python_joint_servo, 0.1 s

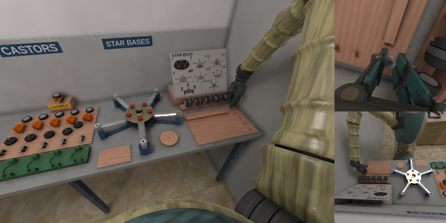R joints 146 33 -29 95 -11 -39 64, 604 -719 65, 0 0 -100, 99 -14 0, 20. Torso joints 576. Base. Head -24 42. Camera 127 -36 624, 68 -30 -66, -40 -91 0
arm.servo_j([2.541, 0.584, -0.514, 1.663, -0.193, -0.678, 1.115])
arm.gripper.move(0.020)
torso.move(0.576)
base.move(0.000, 0.000, 0.000)
head.move(-0.417, 0.725)

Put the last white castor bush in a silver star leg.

arm.servo_j([2.581, 0.553, -0.494, 1.709, -0.224, -0.687, 1.054])
arm.gripper.move(0.011)
head.move(-0.415, 0.725)
